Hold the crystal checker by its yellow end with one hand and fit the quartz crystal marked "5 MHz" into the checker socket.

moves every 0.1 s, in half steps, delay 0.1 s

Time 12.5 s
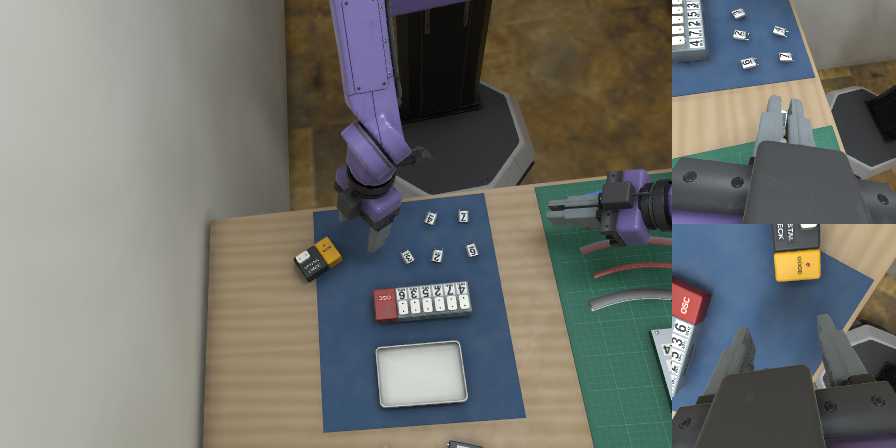C565 R482711340481597485437500578062e486602411 L555703340422557524530500595007e629671405

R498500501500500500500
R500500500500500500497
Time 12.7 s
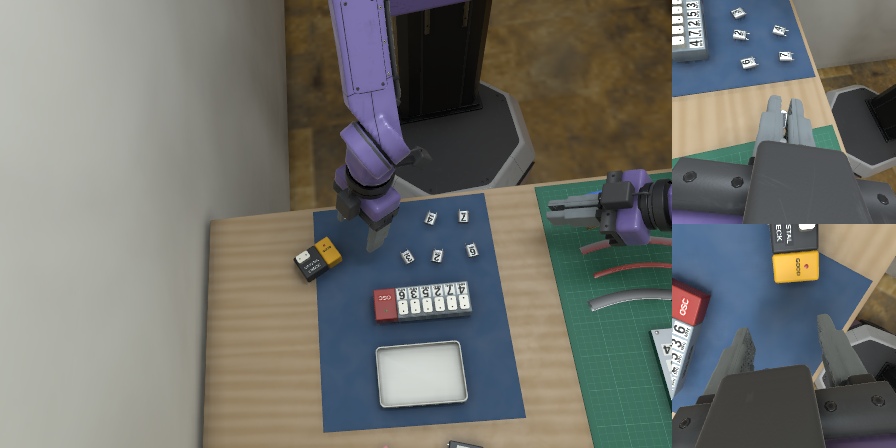C565 R482711340481597485437500578062e486602411 L555703340422557524530500595007e629671405

R490502497500502500500
R471504491500504500500
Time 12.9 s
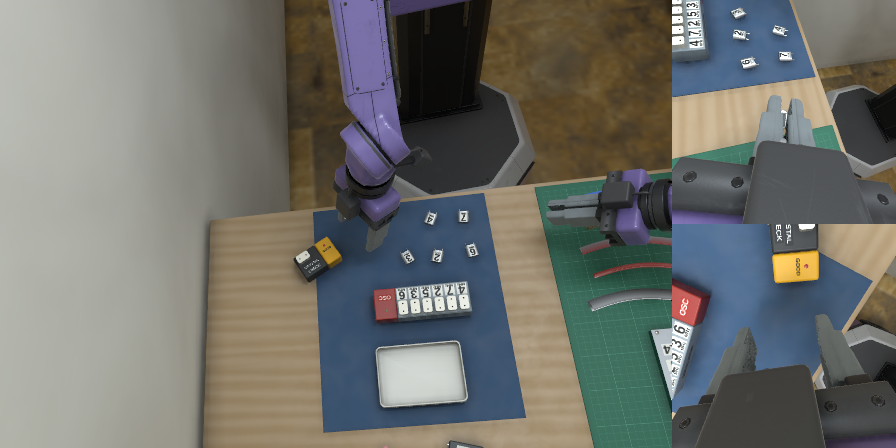C565 R481711340481597485438500578059e486602411 L555703340422557524530500595007e629671405

R448510485500508500500
R432516478500510500500
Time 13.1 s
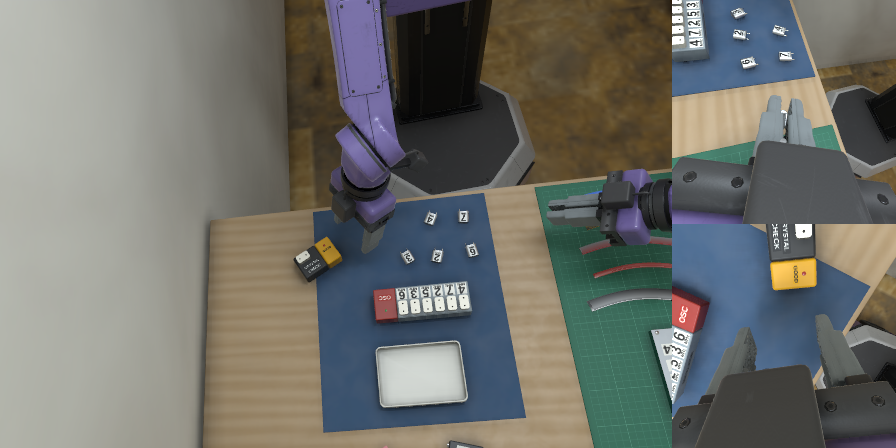C565 R479712340481597485439500579059e485602410 L555703340422557524530500595007e629671405

R435528479500512500500
R450540484498510501500
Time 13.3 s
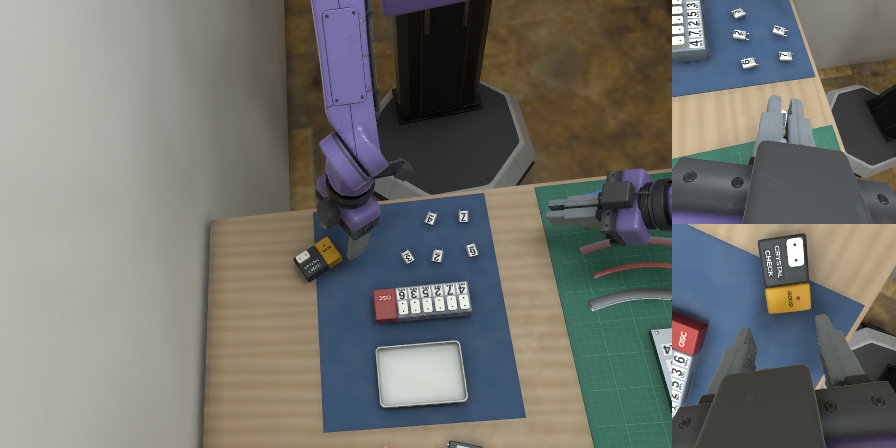C565 R473713338481597486441500581059e482603408 L555703340422557524530500595007e629671405

R469544490498508501500
R486540497499506503500
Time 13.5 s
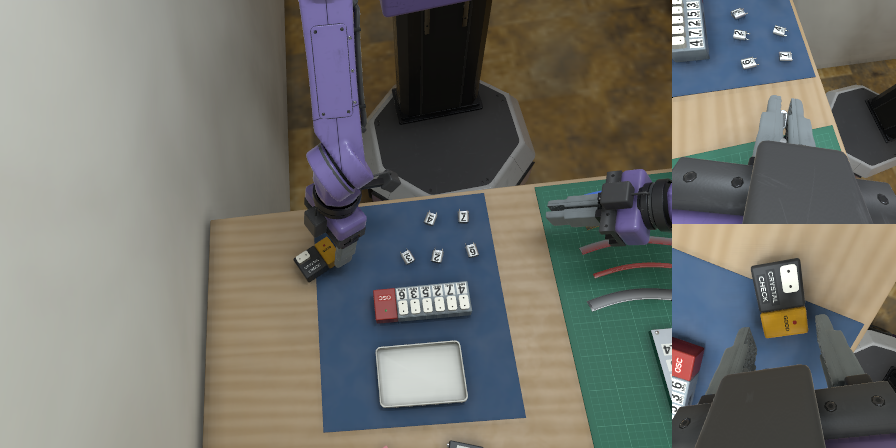C565 R468717336480597486444500583059e481605405 L555703340422557524530500595007e629671405

R496528499 L501500502
R500514500500502500500
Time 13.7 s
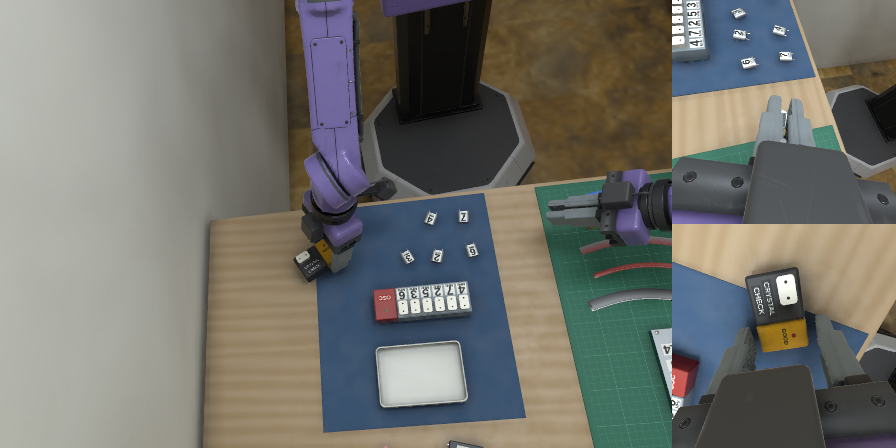C565 R467721336479597487445500584059e481607403 L555703340422557524530500595007e629671405

hold
R500500500500500500460
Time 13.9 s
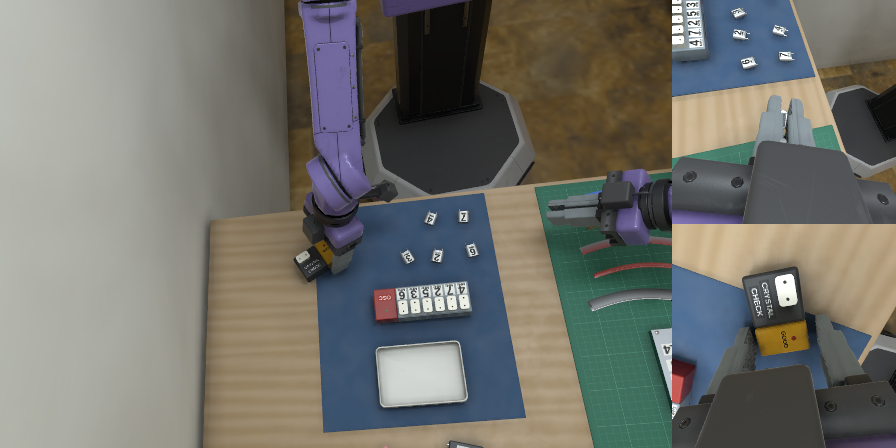C565 R467722336479597487446500584059e481608402 L555703340422557524530500595007e629671405

R501500502500500500460
R501500502500500500460
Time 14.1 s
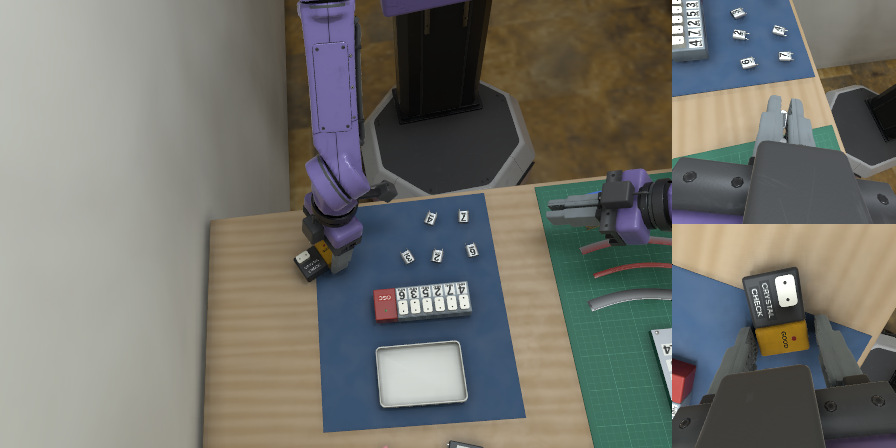C565 R467722336479597487446500584045e481608402 L555703340422557524530500595007e629671405

R501500502500500500490
R500500500500500500490
R500500500500500500490
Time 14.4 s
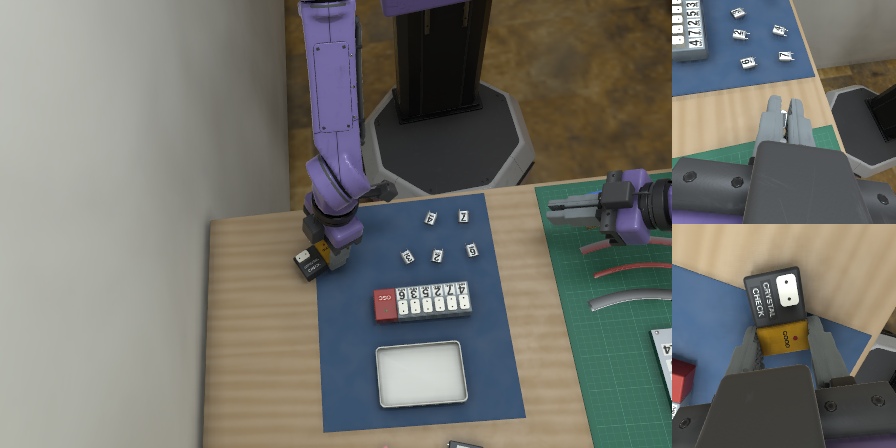C565 R467722336479597487446500584044e481608402 L555703340422557524530500595007e629671405

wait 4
R500482500500498500500
R502462499500494500500
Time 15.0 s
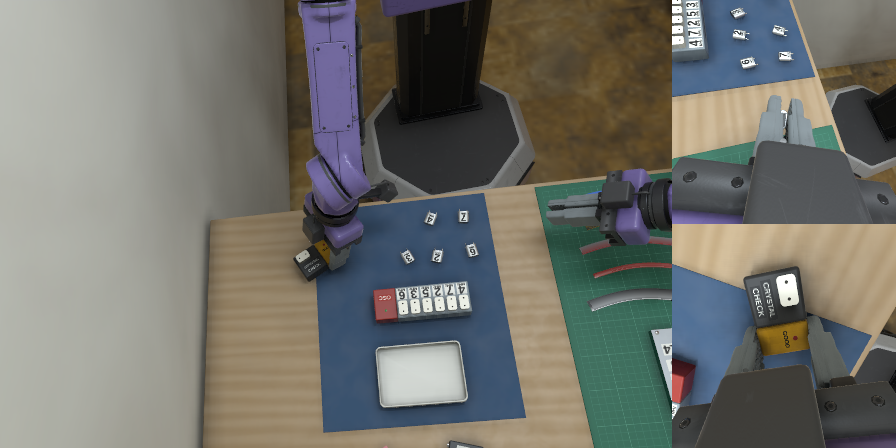C565 R467721336479597487446500584044e481608402 L555703340422557524530500595007e629671405

R509446501502480499500
R518444504503468501500
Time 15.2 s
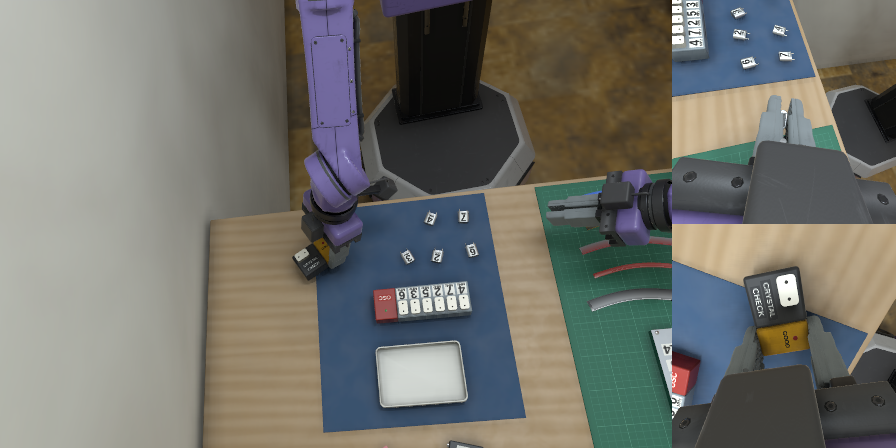C565 R468717336480597486442500582044e480606405 L555703340422557524530500595007e629671405

R532454505504458501500e474474529
R541468506504456501500e477480523
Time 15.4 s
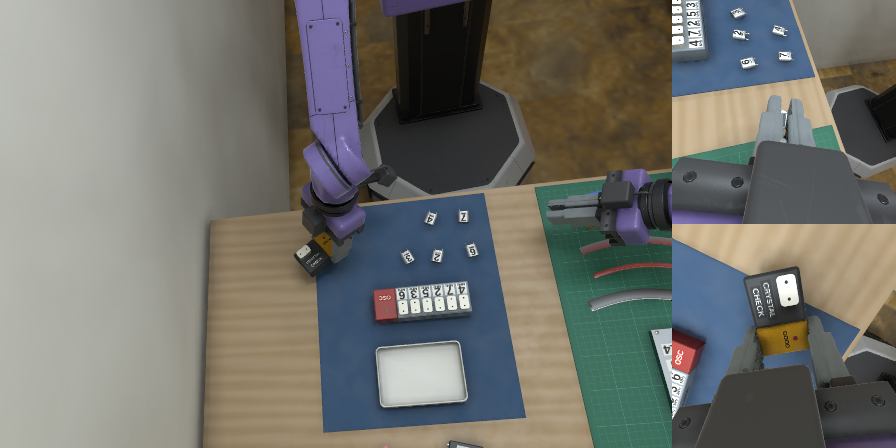C565 R470712336481597485433499574044e478603408 L555703340422557524530500595007e629671405

R547480506504454501500e480488516
R550488509504454501500e487492511
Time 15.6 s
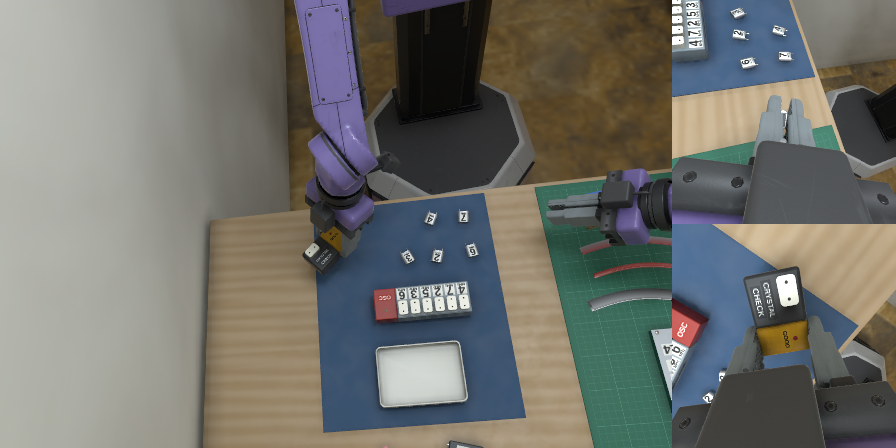C565 R473710337483597484425498566044e477602409 L555703340422557524530500595007e629671405

R552494509504454501500e488494509
R553498510504456501500e489496504
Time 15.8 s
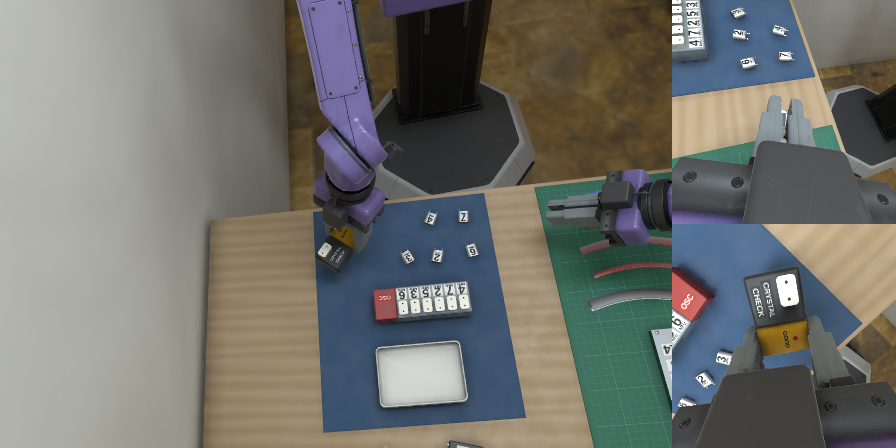C565 R477709338485597483416497555044e476601410 L555703340422557524530500595007e629671405

R553500510504456501500
R553500510504454501500
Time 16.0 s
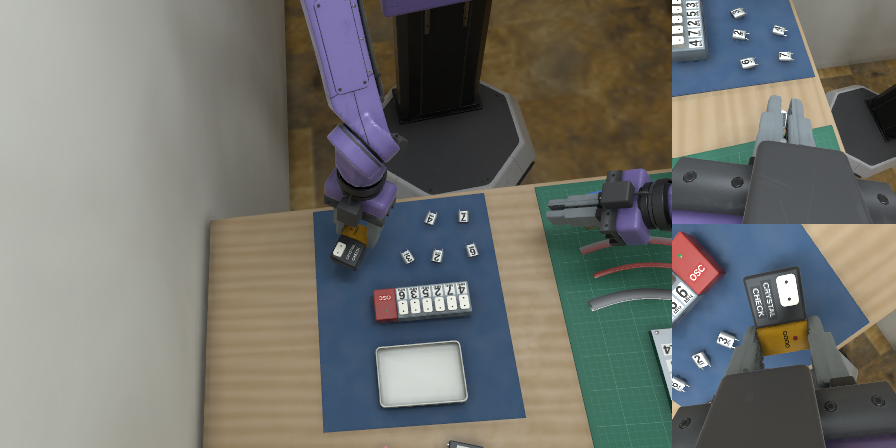C565 R482709338487598482410496543044e475601410 L555703340422557524530500595007e629671405

R553500510504454501500
R553500510504454499500
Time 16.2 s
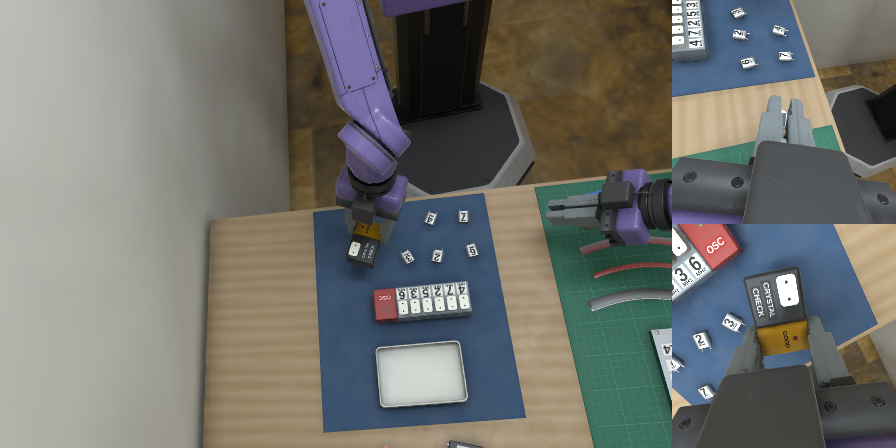C565 R487709339489598482404495529044e474601410 L555703340422557524530500595007e629671405

R553500510504456499500
R555500510504456499500
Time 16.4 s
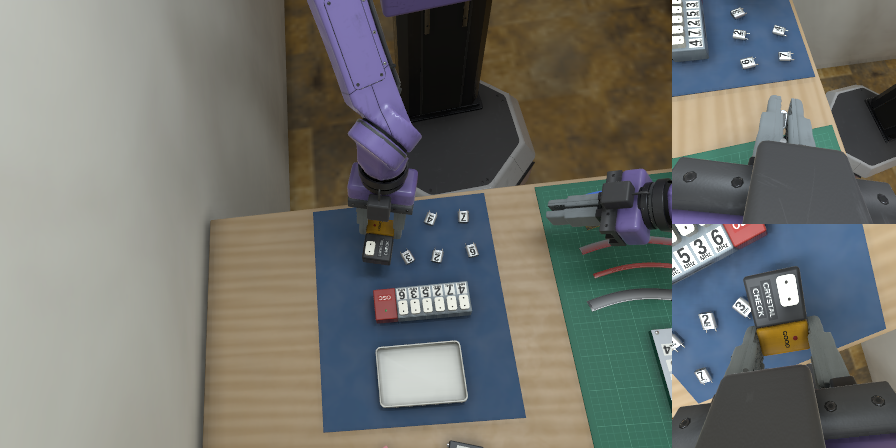C565 R493709340493598482401495512044e473601410 L555703340422557524530500595007e629671405

R553500510503454501500
R553500510503454501500
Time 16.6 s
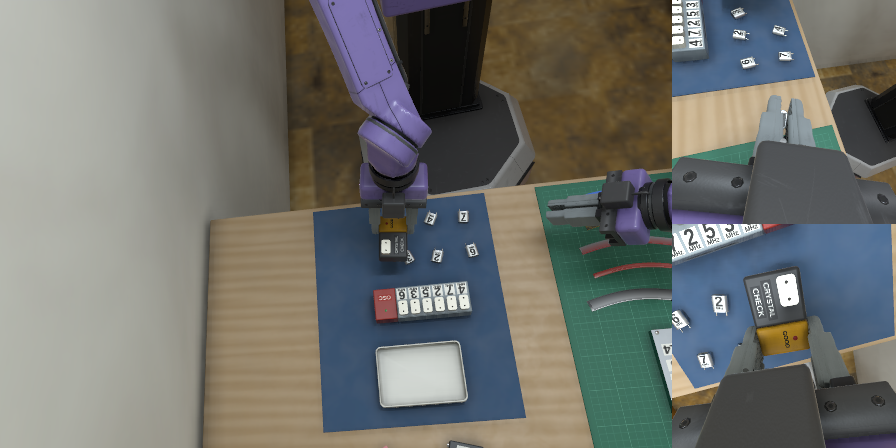C565 R496710341495598482400495502044e472602409 L555703340422557524530500595007e629671405

R553500510504454501500
R553498510504456501500
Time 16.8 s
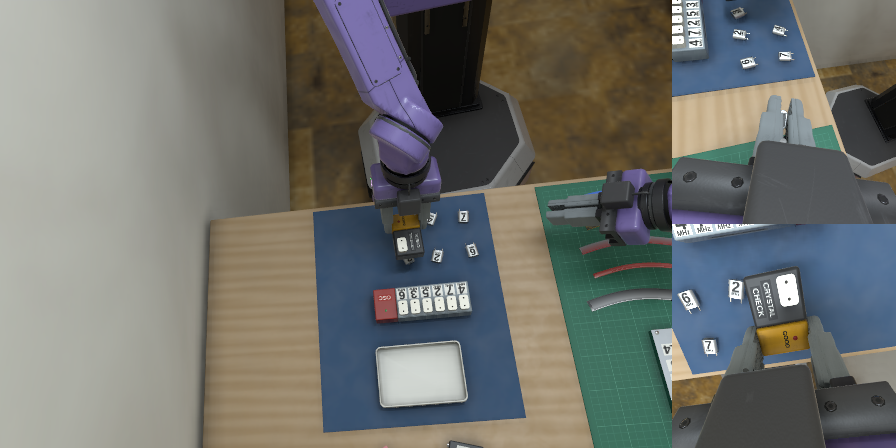C565 R502710342497598483402494484044e471603408 L555703340422557524530500595007e629671405

R553498510504456501500
R554500512504454501500
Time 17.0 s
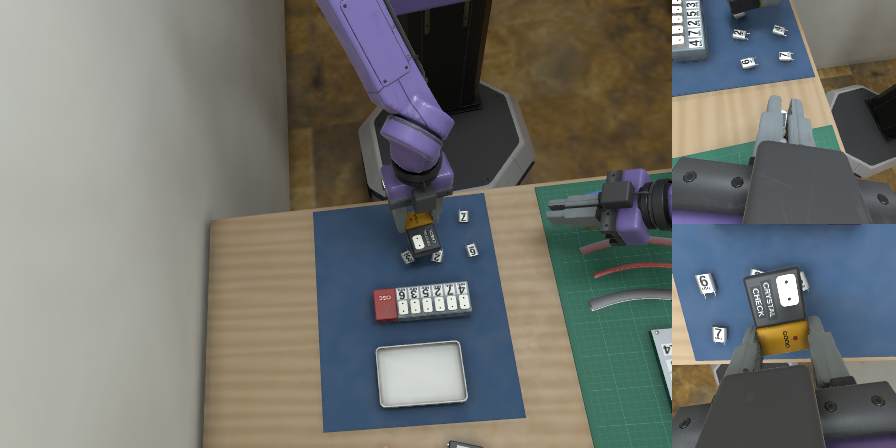C565 R507710343499599484405494470044e471604407 L555703340422557524530500595007e629671405

R554500512504454499500e487518481
R554500512504454499500e488518479
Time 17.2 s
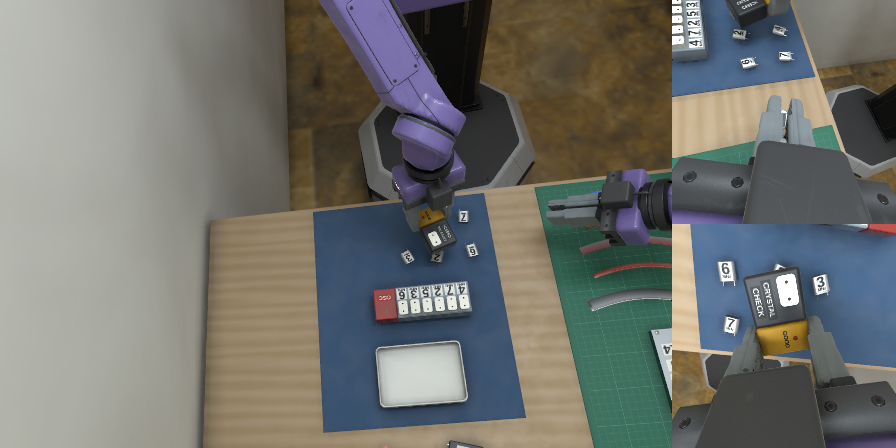C565 R511710344501599485409495460044e471604406 L555703340422557524530500595007e629671405

R551500511504456499500e491518480
R551500511504456501500e499518479
